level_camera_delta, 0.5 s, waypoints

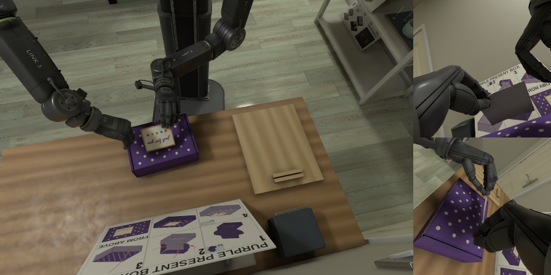R -220 693 309, 4 99 -13, 100 -4 5, 0, tips 12 34 104, 18 42 105, 4 41 105, -10 42 102, -23 44 92. L -111 685 353, 3 44 -90, -31 86 41, 0, tips 12 -35 104, 16 -43 105, 4 -44 106, -10 -38 101, -23 -40 92. Base. Camera 1636, 2 91 41, 100 -2 0

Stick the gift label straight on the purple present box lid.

R500500500500500500501t501503499i500497499m500499500r500500500l500501500 L501503499t500488495i500509496m500508495r500499500l500500500 B500500500
